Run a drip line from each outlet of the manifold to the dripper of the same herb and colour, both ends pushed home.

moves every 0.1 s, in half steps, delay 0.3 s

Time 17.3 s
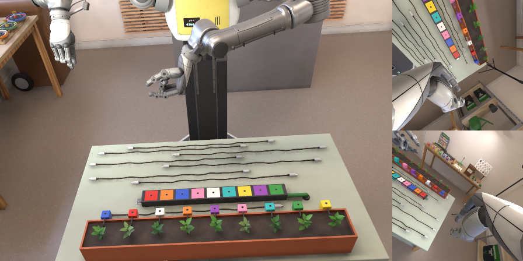C540 R382640519500600500501500400008t516533635i516568636m507547581r489544571e376542617 L457639471405509470493400493008t516467634i516432635m507453580r489457571e582594508

L482520514628422568500e490534493
L493536502630416565500e487536494
L503552497627412562500e487534494
L511570497620410555500e477532493
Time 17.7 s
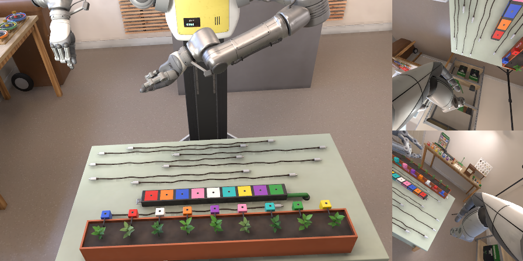C540 R382640519500600500501500400008t516533635i516568636m507547581r489544571e376542617 L452641473429511431553444436008t516467634i516432635m507453580r489457571e581596507

L523590502610408546500e473526491
L537604510596406534500e464518492
L556622522583404522500e461518492
Re497504494 L578628530570404510500e460516493
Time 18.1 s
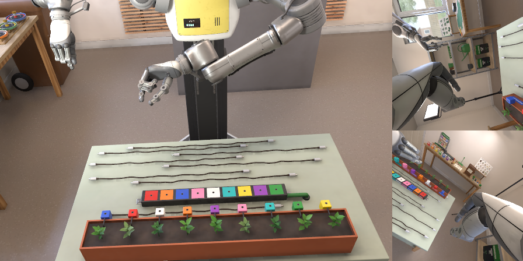C540 R382640519500600500501500400008t516533635i516568636m507547581r489544571e376542617 L454655472464557426593524473008t516467634i516432635m507453580r489457571e576601506

R503496503 L597626540557406497500e460512493
L613620549545410487500e459510495
L622608560534416477500e457508493
Re497504497 L628590568524426471500e457508496
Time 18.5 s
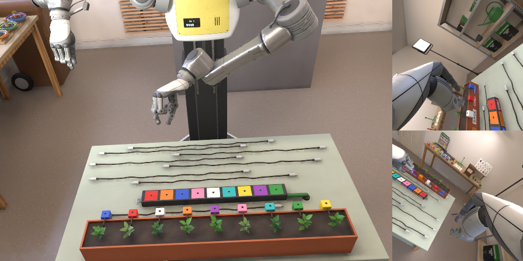C540 R382640519500600500501500400008t516533635i516568636m507547581r489544571e376542617 L468681477495590456580530552008t516467634i516432635m507453580r489457571e570605504

L628568571514436464500e457506496
Re496502496 L624548572507446460500e459506498
L616528568502454459500e459506498
L606514565500464459500e463506499
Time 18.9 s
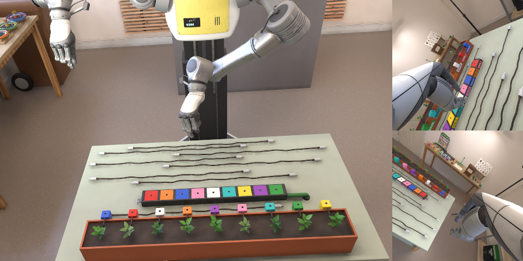C540 R382640519500600500501500400008t516533635i516568636m507547581r489544571e375542617 L494703490526595483540505592008t516467634i516432635m507453580r489457571e563607504

Re501498493 L592504557498472460500e467504500
L579494547497480465500e470504500
L565490538497484470500e475504501
L551490530498490476500e483506501
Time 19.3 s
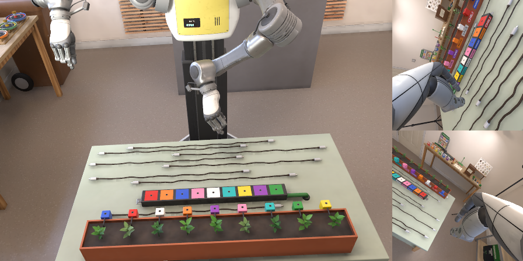C540 R382640519500600500501500400008t516533635i516568636m507547581r489544571e376542617 L518708503553585496511498599008t516467634i516432635m507453580r489457571e557608504

L536490522498492482500e483502501
L522496515499496489500
L510494507
hold
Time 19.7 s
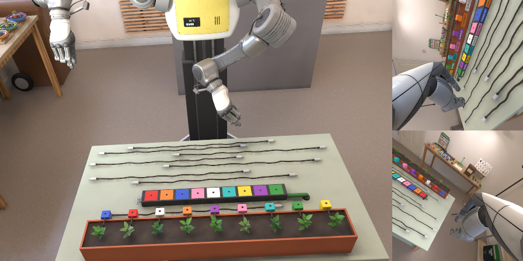C540 R382640519500600500501500400008t516533635i516568636m507547581r489544571e376542616 L531706510568573500500500600008t516467634i516432635m507453580r489457571e554609504

L501500501501500499500
hold
hold
R503500500
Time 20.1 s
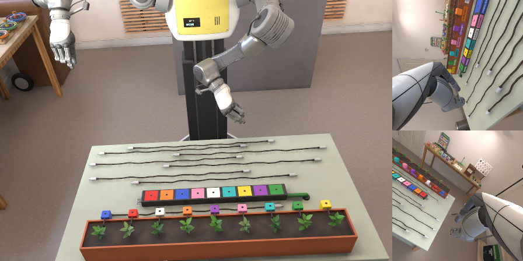C540 R382640519500600500501500400008t516533635i516568636m507547581r489544571e376542617 L533705511570571501499500600008t516467634i516432635m507453580r489457571e554609504

R505504494496498499500
R511512485491494498500
R516522474489492498500
R518530462484490496500 L500498503
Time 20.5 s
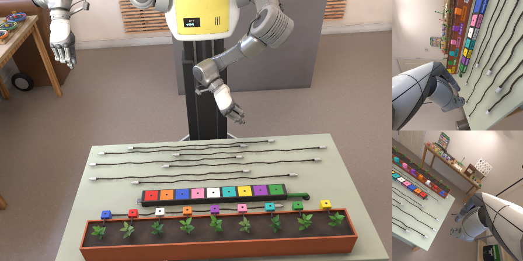C540 R382640519500600500502500400008t516533635i516568636m507547581r489544571e375542616 L533705511571571501499500600008t516467634i516432635m507453580r489457571e554609504

R522538452480490495500
R524546447477492495500
R526552445474494495500e440578450
R524560447473498497500e434598453
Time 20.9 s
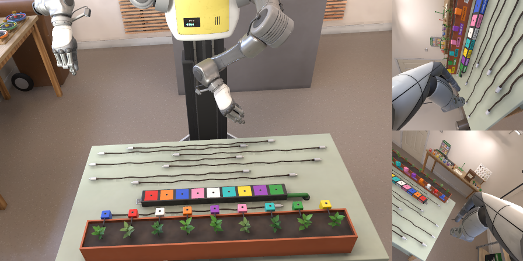C540 R385645512503600491508491401008t516533635i516568636m507547581r489544571e366550611 L533705511571571501499500600008t516467634i516432635m507453580r489457571e553609504

R520570451475504501500e434616453
R516578455476508505500e440630453
R514586464479514508500
R510594474484518512500
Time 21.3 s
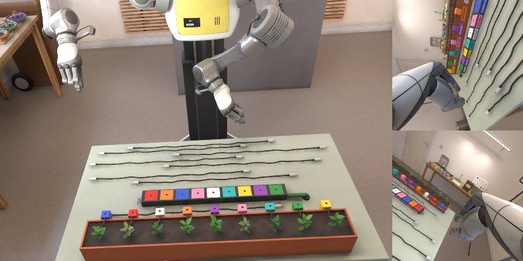C540 R390657499506596474510474404008t516533635i516568636m507547581r489544571e354568601 L533705511571571501499500600008t516467634i516432635m507453580r489457571e553609504

R506596484490520520500e469656466
R504594496496520531500e479662473
R502592510503520538500e495662479
R504590525512518541500e509656481
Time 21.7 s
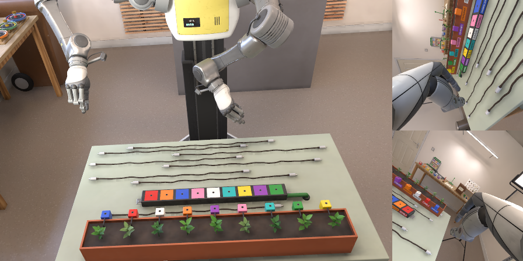C540 R392675491497593462503462407008t516533635i516568636m507547581r489544571e345597593 L533705511571571501499500600008t516467634i516432635m507453580r489457571e554609504

R507588539520518540500e519648485
R509580549527516538500e528640493
R510566555530512538500e534624496
R508544551532508540500e537608496
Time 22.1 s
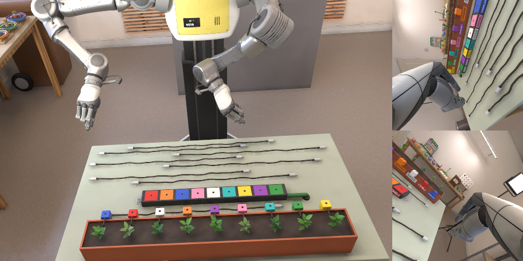C540 R391694494470590468500467406008t516533635i516568636m507547581r489544571e346628590 L533705511571571501499500600008t516467634i516432635m507453580r489457571e554609504

R502522542529504540500e534584493
R497506533524500536500e528562493
R495496523520498529500e521540492
R496492516515500522500e517532494
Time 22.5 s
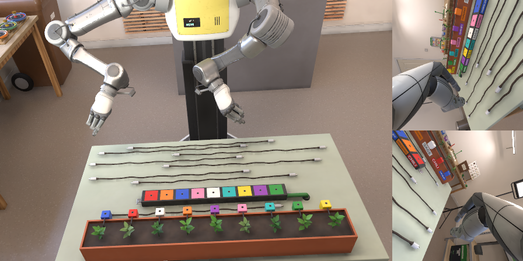C540 R391706504445583489499486401008t516533635i516568636m507547581r489544571e353650589 L533705511571571501499500600008t516467634i516432635m507453580r489457571e553609504

R499492510509500514500
R502496507
hold
hold
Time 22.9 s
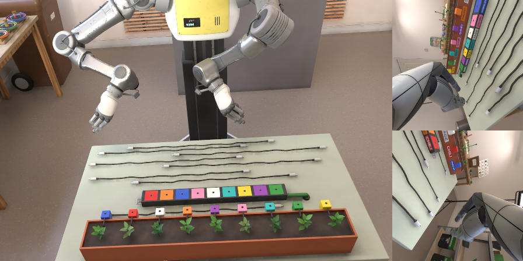C540 R389705509431572499501499400008t516533635i516568636m507547581r489544571e356656589 L533705511571571501499500600008t516467634i516432635m507453580r489457571e553609504

R497514489e498500496 L497514489499498499500e480498501
R489532474500502503500e511516488 L490532475e462498503
R481552456e519526479 L481552456500496500500e462516503
R478566444500502503500 L476566443500494500500e486548503
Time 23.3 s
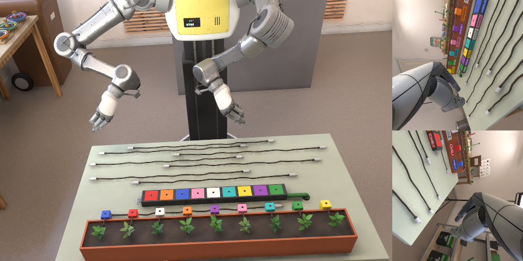C540 R389705509430571499501500400008t516533635i516568636m507547581r489544571e356656588 L533705511571571501499500600008t516467634i516432635m507453580r489457571e552609504

R478570444 L479572446500494500500e492568506
R482566454499502501500 L484570455499496499500
R492552471 L490556472499498499500
R495540487 L495540487499498501500
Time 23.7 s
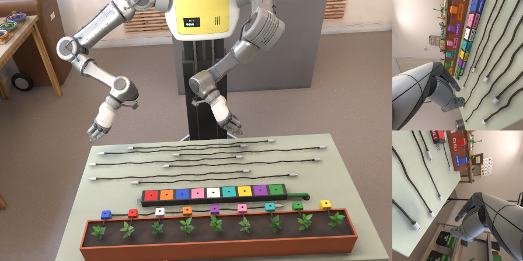C540 R385717499428570501500501400008t516533635i516568636m507547581r489544571e360662583 L528717502572570504495499600008t516467634i516432635m507453580r489457571e547617505

R499520499 L498520496
R501506501 L500506500
hold
hold
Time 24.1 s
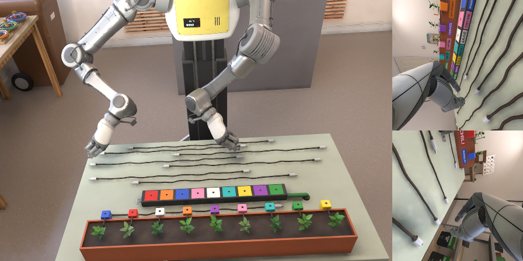C540 R382728494428569501499500400008t516533635i516568636m507547581r489544571e364666582 L526728496572569506492500600008t516467634i516432635m507453580r489457571e545625506

hold
hold
R503518500499500516500 L501520501501502484500
R506538500500500533500 L501540501501504469500
R507552498502500540500 L500552503503506462500
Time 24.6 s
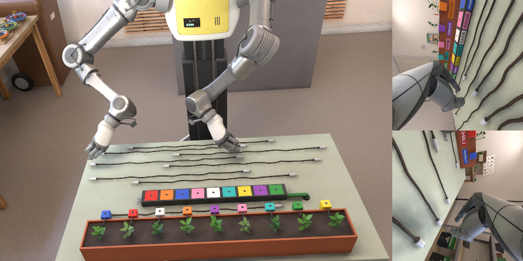C540 R382728493428569501499500400008t516533635i516568636m507547581r489544571e364666582 L526728496572569505493500600008t516467634i516432635m507453580r489457571e545625506

R508548497500500538500 L499548501501506463500
R506540500500498524500e534528477 L500540503500504476500e472568531
R504528501 L502530504e501552520
R503522503 L504524504e513538512
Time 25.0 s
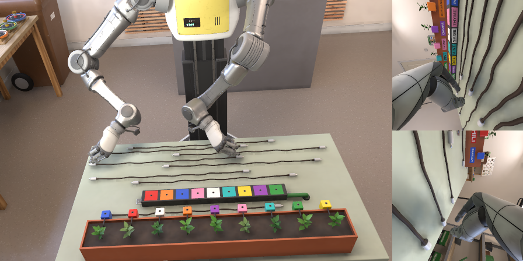C540 R382736493415553501499501400008t516533635i516568636m507547581r489544571e373676577 L527736496585553504495500600008t516467634i516432635m507453580r489457571e533638512

R503520503 L503520503e512532511
R501512501 L500514503e512526508
R500506503i500501500 Le512520505
Rt500500499 L501510501
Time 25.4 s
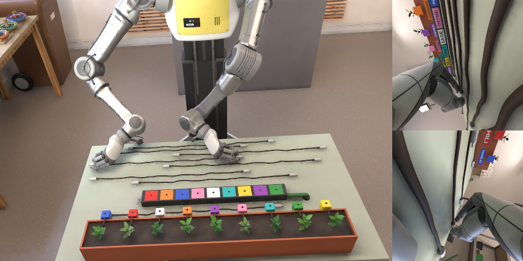C540 R383742493411546500500500400008t516533635i516568636m507547581r489544571e376678576 L527742496589546504496500600008t516467634i516432635m507453580r489457571e534647515

Rt501506500i501496500 Lt501496500i501503500
Ri501495500 Lt501494500i501504500
Ri501494500 Li501505500
R499508501t502509499i501492499 Lt501492500i501506500
